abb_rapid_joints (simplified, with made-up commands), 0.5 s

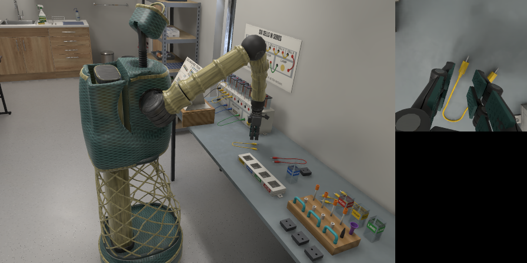R joints 129 10 24 106 -49 -35 76, 722 -94 67, 3 -1 -100, -44 -90 -1, 32. Torso joints 628. Base. Camera -294 -1486 957, 36 81 -46, 92 -38 5
MoveAbsJ [128.6,10.4,24.4,105.7,-48.6,-35.4,76.2], v10, fine, tool0;
g_MoveTo 32.4;
Set_torso [628.3];
Set_base [0.0,0.0,0.0];

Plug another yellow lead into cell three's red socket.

MoveAbsJ [125.8,8.1,22.3,105.7,-49.0,-31.0,82.2], v100, fine, tool0;
